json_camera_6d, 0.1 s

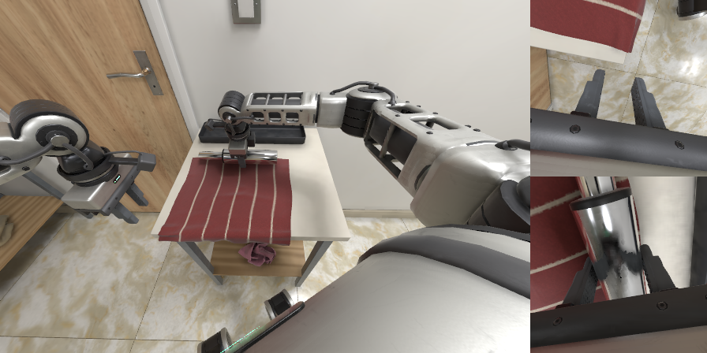R -74 -66 610, 1 47 88, 3 -88 47, 49. L -285 74 392, 0 67 75, -4 75 -67, 34. Base. Head -28 48. Camera 440, 0 -67 -74
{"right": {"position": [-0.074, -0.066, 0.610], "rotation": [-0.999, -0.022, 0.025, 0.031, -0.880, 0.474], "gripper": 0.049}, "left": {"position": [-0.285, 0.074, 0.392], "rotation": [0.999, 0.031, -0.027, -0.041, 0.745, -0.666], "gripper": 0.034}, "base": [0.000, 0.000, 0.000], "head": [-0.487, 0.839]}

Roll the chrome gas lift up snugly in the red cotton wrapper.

{"right": {"position": [-0.084, -0.064, 0.602], "rotation": [-0.999, -0.026, 0.021, 0.031, -0.940, 0.339], "gripper": 0.039}, "left": {"position": [-0.285, 0.075, 0.391], "rotation": [0.999, 0.032, -0.027, -0.042, 0.746, -0.665], "gripper": 0.034}, "base": [0.000, 0.000, 0.000], "head": [-0.487, 0.839]}
